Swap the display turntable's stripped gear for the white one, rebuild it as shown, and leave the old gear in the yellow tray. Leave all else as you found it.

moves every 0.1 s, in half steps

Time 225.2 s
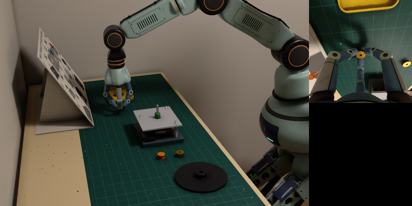C523 R463644593500600500594500465019t500483646i515510646m484509646e544555604

R526438446500476500500
R534444430498472499500
R537456419498470499500
R540464414500468500500
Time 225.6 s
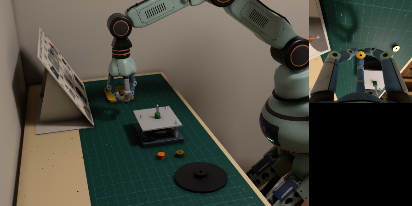C523 R469632578500600500599500485019t500483646i515509646m484509646e551548599

R542474410500470500500
R543482409501470498500
R542488413500472500500
R539496421498476499500
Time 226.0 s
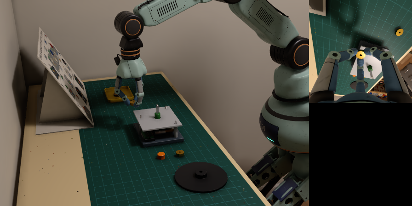C523 R477628561500600501600500505019t500483646i515509646m484509646e556545591

R531506437498482499500
R519516458498488499500
R511514478
R504506493500498500500
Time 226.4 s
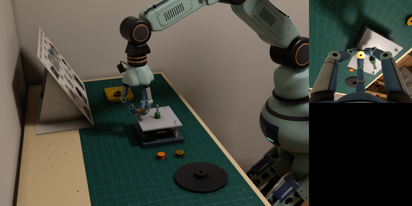C523 R483630548500600500599500517019t500483646i515509646m484509646e557545587

hold
R500500500
hold
Rm516493492
R500502500
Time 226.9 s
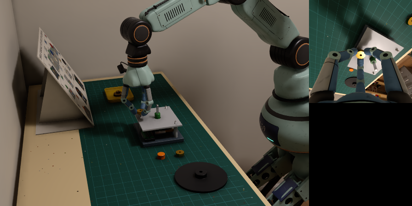C523 R483630548500600500598500518019t500483646i515509646m485509646e557545587

R498508499
R500512500
R500510500
R500510500
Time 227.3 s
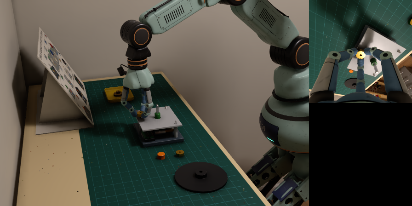C523 R483632548500600500598500518019t500483646i515509646m485509646e557546587

R500508500
hold
hold
R500502500500548500500
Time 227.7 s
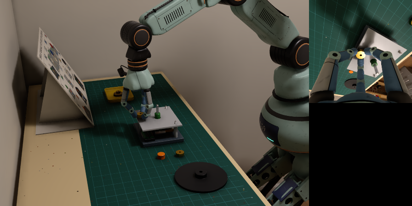C523 R483633548500600500599500513019t500483646i516509646m485509646e557546587

R500502500500598500500
R500502500500616500500
R500502500500618500500
R500502500502618501500
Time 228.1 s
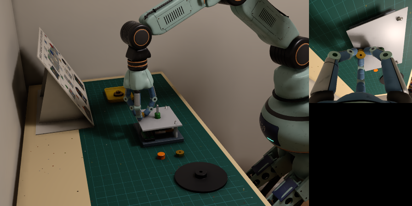C523 R483633548500600500574500433019t500483646i516509646m486510646e557546587

R500502500502616501500m514491492
R500502500500616500500
R502502501500616500500t500510495i484494492m514490492
R500502500500616500500
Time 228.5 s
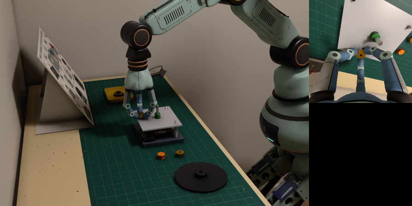C523 R483633548500600500496500400019t500483646i516508646m485509646e557546587

R501502498500616500500
R500502500502616501500
R500502500503616500500
R500502500500616500500
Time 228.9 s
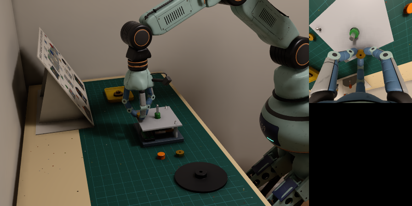C523 R483633548500600500421500439019t500483646i516509646m485509646e557546587

R500502500500618500500
R501500498500618500500
R501502498502618501500
R500502500502616501500
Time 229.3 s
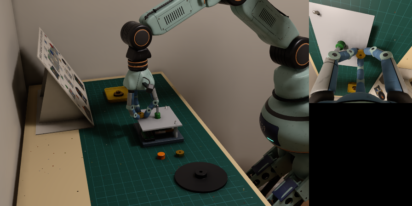C523 R483633548500600500403500523019t500483646i516509646m485509646e557546587

R500502500500618500500
R498502499500616500500
R498502499502616501500
R498502499502616501500
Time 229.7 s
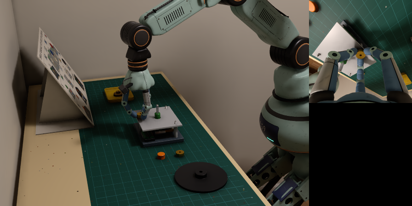C523 R483633548500600500456500590019t500483646i516509646m485509646e557546587

R498500499502614501500
R498502499500616500500
R498502499500616500500t500508496i488495494m511493494
R500502500502618501500t500503499i496498498m504498498
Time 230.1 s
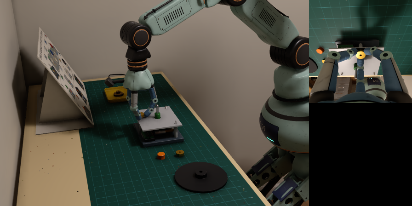C523 R483633548500600500541500591019t500483646i515509646m484509646e556546587

R500502500502608501500t500499500i501500500m499500500
R501502498502568501500t500497500i503501500m497500500
R500502500502526501500t500496500i503502500m497501500
hold
